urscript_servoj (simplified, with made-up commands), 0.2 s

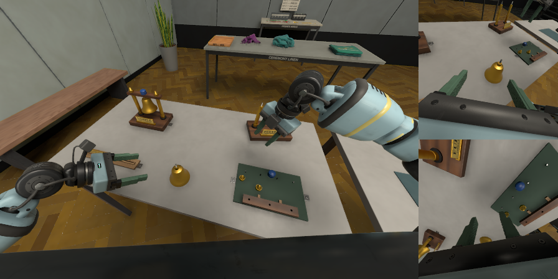R joints 94 49 -67 103 -94 89 110, 511 -219 988, 8 23 -97, -84 -51 -19, 48. L joints 19 59 -7 128 -94 48 -29, 425 224 955, 45 -73 -52, -85 -53 2, 90. Torso joints 452. Base. Camera 165 -4 1365, 67 -3 -74, -4 -100 0
right: servoj([1.6491, 0.8481, -1.1780, 1.7981, -1.6417, 1.5495, 1.9182])
right: rq_move(143)
left: servoj([0.3354, 1.0290, -0.1258, 2.2379, -1.6485, 0.8395, -0.5002])
left: rq_move(47)
set_torso([0.452])
set_base([0.000, 0.000, 0.0000])

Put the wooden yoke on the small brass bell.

right: servoj([1.5504, 0.9804, -1.1390, 1.9465, -1.6149, 1.4190, 1.5578])
left: servoj([0.2162, 0.9730, -0.1384, 2.2018, -1.5887, 0.7724, -0.7288])
set_base([0.000, 0.000, 0.0001])
